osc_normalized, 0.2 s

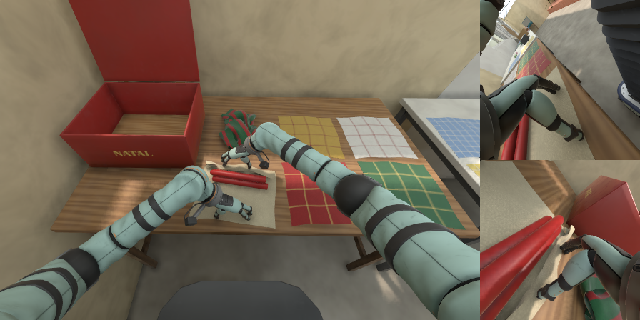R 566 12 811, 8 0 -100, 16 99 2, 81, tips 13 -8 103, 18 89 104, 3 90 105. L 364 23 811, 0 -2 -100, 0 100 -2, 81, tips 13 10 102, 18 -88 105, 3 -90 105. Base. Head 0 46. Camera 120 1 1397, 63 0 -78, 0 -100 0

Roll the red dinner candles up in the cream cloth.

[0.040, -0.002, 0.000, -0.005, -0.033, -0.001, -1.00, -0.001, 0.014, 0.006, 0.000, 0.000, 0.000, 0.000, 0.000, 0.000, 0.000, 0.000, 0.000, 0.000, 0.000, 0.000, -1.00, 0.001, -0.001, 0.009, 0.000, 0.000, 0.000, 0.005, -0.006, 0.001, 0.000, 0.000, 0.000, 0.000, 0.000]
